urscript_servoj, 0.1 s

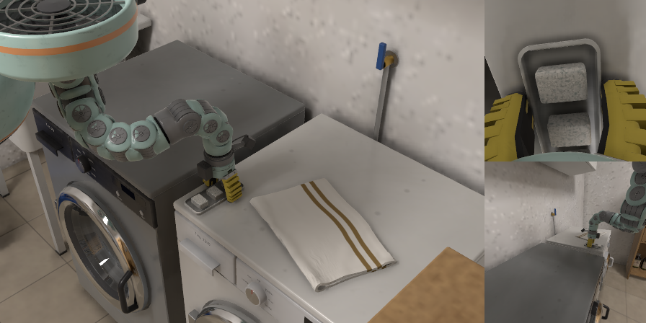R joints 28 4 29 26 62 -35 -16, 477 -229 13, 7 1 -100, -1 -100 -1, 55. Torso joints 677. Camera -248 -1064 958, 54 57 -62, 72 -69 -1
servoj([0.4876, 0.0656, 0.5040, 0.4454, 1.0817, -0.6040, -0.2860])
rq_move(93)
set_torso([0.677])

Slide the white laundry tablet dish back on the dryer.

servoj([0.4064, 0.0794, 0.4870, 0.4202, 1.0372, -0.6011, -0.2992])
rq_move(117)
